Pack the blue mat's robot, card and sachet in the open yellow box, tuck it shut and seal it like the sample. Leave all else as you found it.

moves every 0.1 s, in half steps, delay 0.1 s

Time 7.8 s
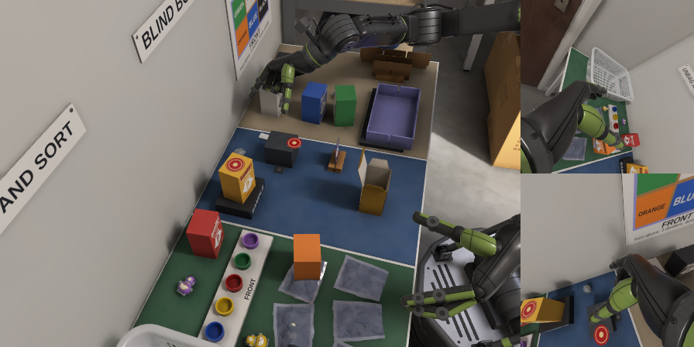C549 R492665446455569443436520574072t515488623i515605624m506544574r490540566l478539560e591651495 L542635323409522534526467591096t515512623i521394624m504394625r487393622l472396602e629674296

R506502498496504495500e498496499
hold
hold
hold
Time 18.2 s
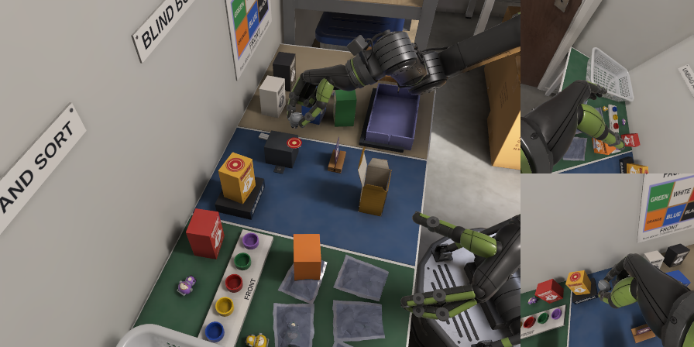C549 R512648413445570455434497575008t515530625i516563626m507544569r490541561l479540555e587666465 L542635323409522534526467591096t515512623i521394624m504394625r487393622l472396602e628674296

R591476456513498509500
R591486456513498509500e500504477
R593496453511498509500e504510470
R591508454511498509500e536552430
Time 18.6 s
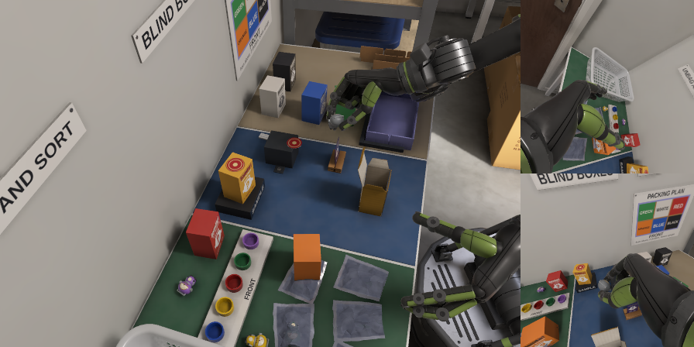C549 R529645405440570460434486574008t515530625i516563626m507544569r490541561l479540555e587667461 L542635323409522534526467591096t515512623i521394624m504394625r487393622l472396602e628674296

R589520454513498509500e571584399
R588528457513500509500e579576413
R586534457513500509500e572556444
R567548466511498509500e563546480
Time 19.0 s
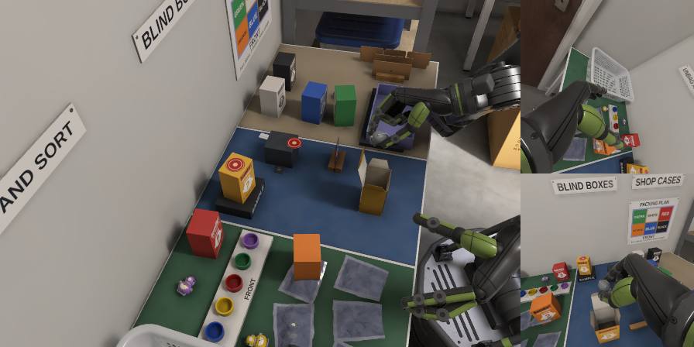C549 R551650394435568467435474572008t515530625i516563626m507544569r490541561l479540555e603683442 L543635323409522534526467591096t515512623i521394624m504394625r487393622l472396602e628674296

R534564480511498509500e565548509
R507564494508500506500e557540519
R490542503503500503500e533520520
R489522505
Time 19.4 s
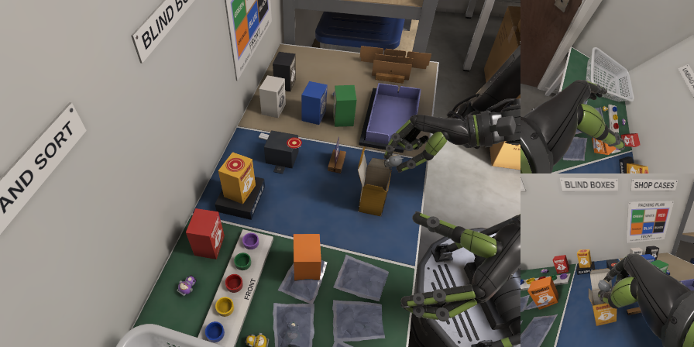C549 R554662392432567470437466570008t515530625i516563626m507544569r490541561l479540555e614690445 L542635323409522534526467591096t515512623i521394624m504394625r487393622l472396602e628674297

hold
R501500502
hold
hold
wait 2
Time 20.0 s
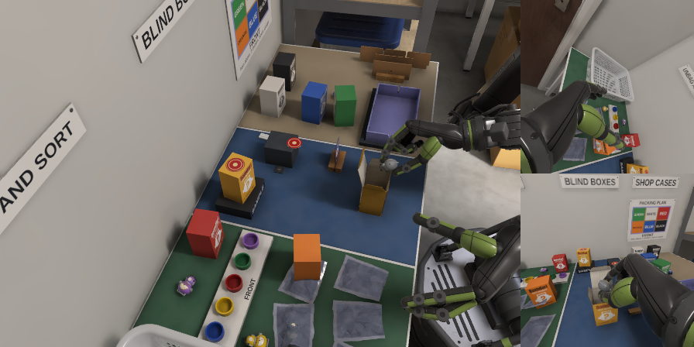C549 R553664392432567470437466570008t515530625i516563626m507544569r490541561l479540555e614691446 L542635323409522534526467591096t515512623i521394624m504394625r487393622l472396602e628674296

R501498504
hold
R501498504
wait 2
R497504505501500502500
R493512506
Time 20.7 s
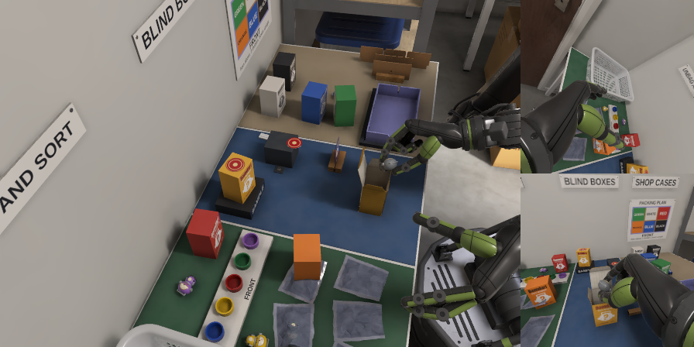C549 R553664393431566470437466570008t515530625i516563626m507544569r490541561l479540555e614691447 L542635323409522534526467591096t515512623i521394624m504394625r487393622l472396602e628674296

R491520507
R491522505
R495518504
R499510504
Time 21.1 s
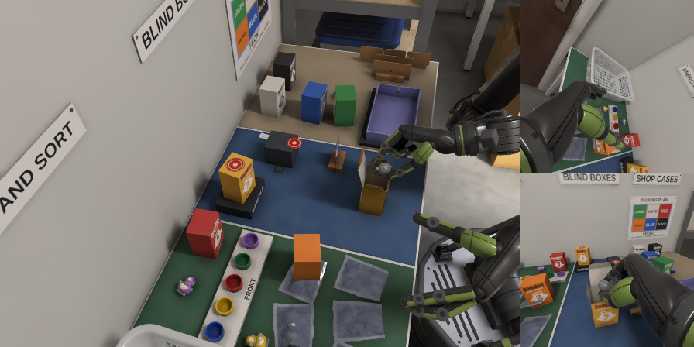C549 R550669393431566470437466570008t515530625i516563626m507544569r490541561l479540555e616692450 L542635323409522534526467591096t515512623i521394624m504394625r487393622l472396602e628674296

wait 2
R501498502
hold
Rt501504499i500497499
Rt500501500i500499500
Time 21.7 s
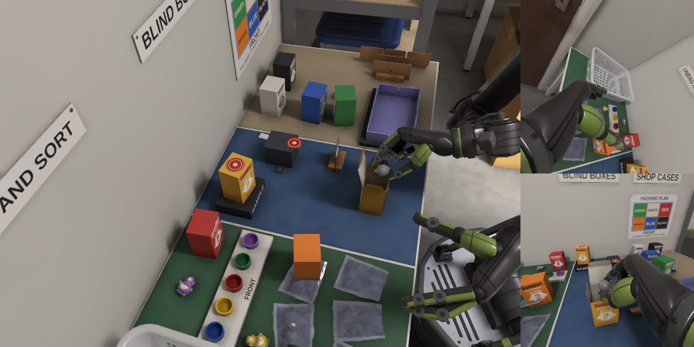C549 R550670394431566470437466570008t515530625i516563626m507544569r490541561l479540555e617692450 L542635323409522534526467591096t515512623i521394624m504394625r487393622l472396602e629674296

Rt500499500i500501500
Rt500497500i500503500
Rt500495500i500505500
Ri500504500
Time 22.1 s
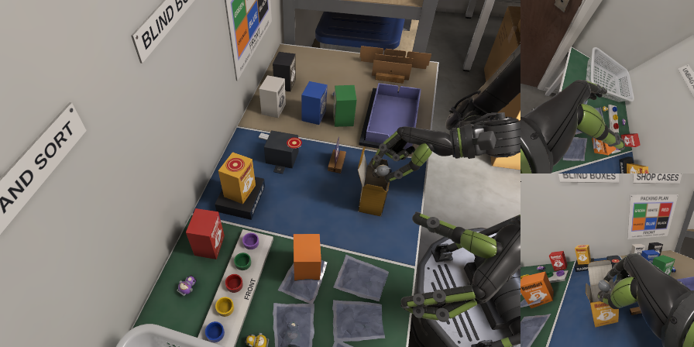C549 R550669394431566470437466570013t515527625i515566626m507544569r490541561l479540555e617692450 L542635323409522534526467591096t515512623i521394624m504394625r487393622l472396602e629674296

Rt500498500m500500501r500500501l500500501
Rm500500502r500500502l500499502
Rt500501500i500499500m500499503r500499503l500499503
Rm500499503r500499503l500499503
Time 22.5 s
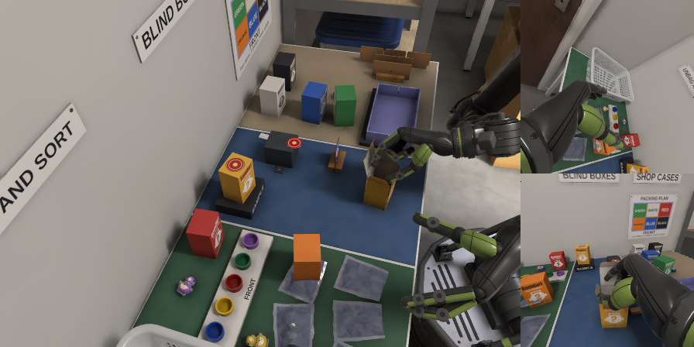C549 R550669394431566470437466570016t515525625i515568626m507543571r491541563l479540557e617692450 L542635323409522534526467591096t515512623i521394624m504394625r487393622l472396602e629674296

Rm500500502
Rm500500502r499500502
Rm500501502l500500501
Rr500500501e490496503
Re469484515
